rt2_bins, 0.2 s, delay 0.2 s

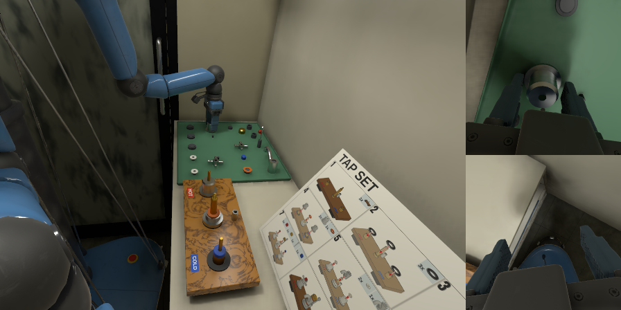R 344 -463 132, 18 -16 -97, -68 -73 0, 94. L 412 438 34, -1 0 -100, 42 -91 0, 52. Base. Camera 433 -507 511, 8 83 -56, 99 -2 11

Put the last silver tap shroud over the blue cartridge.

0 128 128 128 128 128 128 0 128 128 128 128 128 128 176 128 128 128
